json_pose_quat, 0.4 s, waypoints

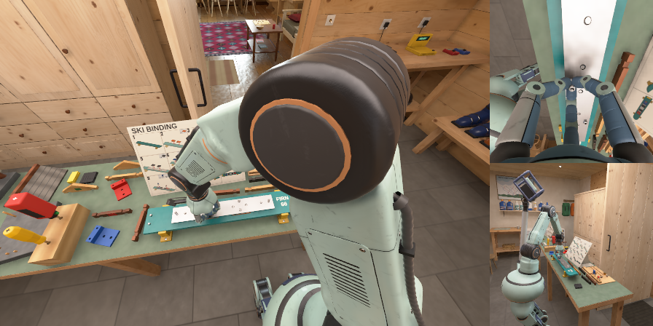R 304 295 83, -1 -1 -100, 87 -50 0, 2, tips 0 -9 145, 9 4 146, -7 4 145. Base. Head -9 52. Camera 47 199 678, 61 -9 -78, -15 -99 0
{"arm": {"position": [0.304, 0.295, 0.083], "rotation": [0.002, 0.865, 0.501, -0.005], "gripper": 0.002, "thumb": [0.000, -0.009, 0.145], "index": [0.009, 0.004, 0.146], "middle": [-0.007, 0.004, 0.145]}, "base": [0.000, 0.000, 0.000], "head": [-0.150, 0.901]}

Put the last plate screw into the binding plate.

{"arm": {"gripper": 0.015, "thumb": [0.000, -0.016, 0.145], "index": [0.014, 0.008, 0.146], "middle": [-0.014, 0.008, 0.146]}}
